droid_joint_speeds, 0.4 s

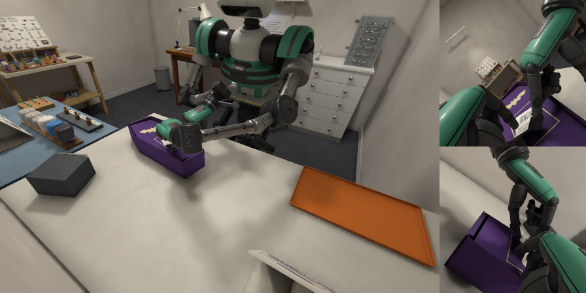R joints 38 10 -59 117 -24 -99 62, 478 21 846, 33 -6 -94, 93 -15 34, 70, tips 15 -12 123, 15 102 125, 6 44 74, -10 41 66, -21 39 59. L joints 69 13 -40 51 105 -94 -89, 561 8 878, -10 -46 -88, 39 79 -46, 6, tips 15 -32 125, 15 -62 126, 6 -43 74, -10 -41 66, -22 -39 59. Torso joints 198. Base. Camera 917 463 1272, -66 -47 -59, -59 80 3

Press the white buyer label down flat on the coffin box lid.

[0.00, 0.00, 0.00, 0.00, 0.00, 0.00, 0.00, 0.26, 0.000, 0.000, 0.000, 0.000, 0.000, 0.000, 0.000, 0.000, 0.000, 0.000, 0.000, 0.000, 0.000, 0.000, 0.000, -0.04, -0.01, 0.00, 0.07, -0.01, 0.04, 0.03, 0.94, 0.000, 0.000, 0.000, 0.000, 0.000, 0.000, 0.000, 0.000, 0.000, 0.000, 0.000, 0.000, 0.000, 0.000, 0.000, 0.000, 0.000, 0.000, 0.000]
